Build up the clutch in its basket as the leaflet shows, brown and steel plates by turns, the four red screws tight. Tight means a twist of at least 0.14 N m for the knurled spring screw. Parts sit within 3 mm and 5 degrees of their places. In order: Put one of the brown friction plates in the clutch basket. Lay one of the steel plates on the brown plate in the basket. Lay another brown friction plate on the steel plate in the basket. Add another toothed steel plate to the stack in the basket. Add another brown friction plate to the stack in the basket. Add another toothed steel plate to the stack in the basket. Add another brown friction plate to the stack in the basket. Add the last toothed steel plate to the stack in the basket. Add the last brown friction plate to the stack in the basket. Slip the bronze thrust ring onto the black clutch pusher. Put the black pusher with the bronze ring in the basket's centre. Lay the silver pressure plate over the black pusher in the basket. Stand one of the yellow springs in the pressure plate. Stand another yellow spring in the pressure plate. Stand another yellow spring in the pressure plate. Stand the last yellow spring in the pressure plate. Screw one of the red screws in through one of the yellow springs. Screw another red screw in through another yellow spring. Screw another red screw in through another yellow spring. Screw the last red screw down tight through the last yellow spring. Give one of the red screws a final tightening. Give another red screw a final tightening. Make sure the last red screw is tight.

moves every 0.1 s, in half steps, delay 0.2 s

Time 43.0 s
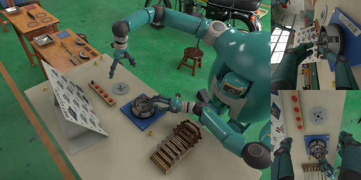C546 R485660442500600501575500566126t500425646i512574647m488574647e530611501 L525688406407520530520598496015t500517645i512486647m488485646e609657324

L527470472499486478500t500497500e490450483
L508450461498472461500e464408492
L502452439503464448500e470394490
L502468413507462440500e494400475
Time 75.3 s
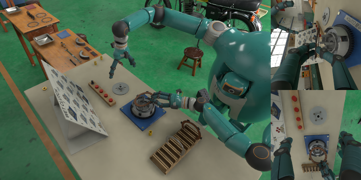C546 R485660442500600501575500566126t500425646i512574647m488574647e530611501 L524680406409524534523597493000t500507644i512493646m488493646e610655321

L500526503506496511500
L502534503506496511500
L501530502504496509500
L500526500
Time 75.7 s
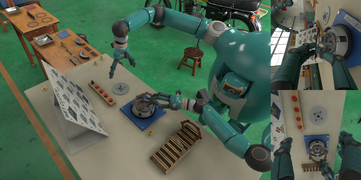C546 R485660442500600501575500566126t500425646i512574647m488574647e530611500 L524683407408520533520598495000t500507644i512493646m488493646e612660322

L500522500
L500514503
hold
hold
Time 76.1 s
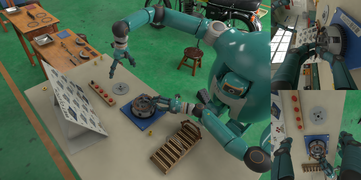C546 R485659442500600501575500566126t500425646i512574647m488574647e530611501 L524688406406516531516599497000t500507644i512493646m488493646e616668325

hold
L499498498t500487493i500512494m500512494
Lt500501500i500501500m500501500e496494498
Lt500501500i500499500m500499500
L500498500t500502500i500497500m500497500
